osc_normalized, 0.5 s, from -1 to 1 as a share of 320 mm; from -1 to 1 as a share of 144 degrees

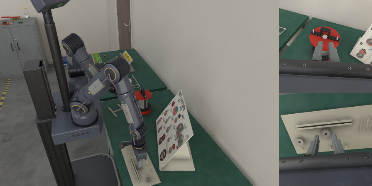R 293 -465 56, 0 0 -100, 2 100 0, 31. L 390 13 209, 87 24 -43, 27 -96 1, 14. Base. Camera 59 -1211 983, 26 81 -53, 95 -31 -1

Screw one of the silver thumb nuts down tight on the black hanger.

[0.002, 0.001, -0.050, 0.000, 0.000, -0.014, 0.43, -0.001, 0.000, -0.001, 0.003, -0.001, 0.000, 0.75, 0.000, 0.000, 0.000]
